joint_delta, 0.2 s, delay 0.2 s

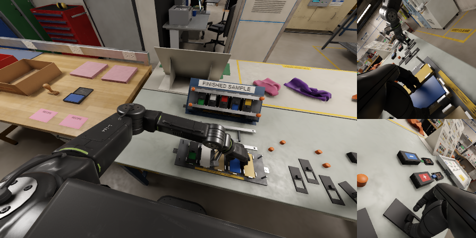R joints 105 108 -126 103 41 -57 79, 331 -630 906, 0 0 -100, 45 -89 0, 14, tips 13 21 104, 13 58 105, 5 37 62, -9 33 56, -18 33 49. L joints 64 11 -93 104 54 -43 8, 348 -182 914, 6 -17 -98, 0 99 -17, 35, tips 12 -14 104, 20 -62 105, 5 -62 105, -9 -36 47, -18 -35 42. Torso joints 763. Base. Camera 126 14 1427, 60 14 -79, 22 -97 0

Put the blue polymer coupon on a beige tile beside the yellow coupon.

R496494485496489510520499t500500500i499500500m500500499l500500500 L511491494503509464511485t503484498i498509498m500508497r500500500l500500500 B500500500
